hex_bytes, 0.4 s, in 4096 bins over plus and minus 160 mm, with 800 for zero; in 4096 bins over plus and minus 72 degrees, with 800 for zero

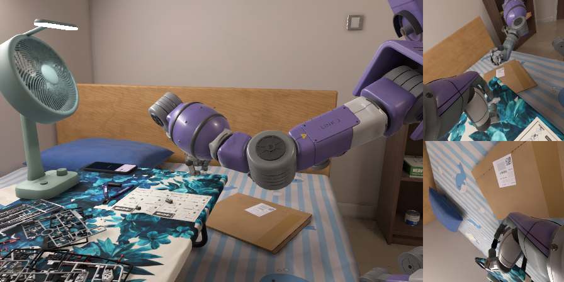R 124 336 1068, -96 -25 15, -22 95 21, 15, tips 17 26 107, 17 67 108, 6 44 68, -10 41 60. L -30 314 881, 6 100 -3, -47 0 -88, 1, tips 18 -35 106, 19 -57 108, 7 -44 68, -10 -42 60. Camera 563, 0 24 97, 100 -1 0

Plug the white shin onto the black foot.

800800800800800800E3A80080080080080080080080080080080080082C6A77627DD7F57D1FFF800800800800800800800800800800800800
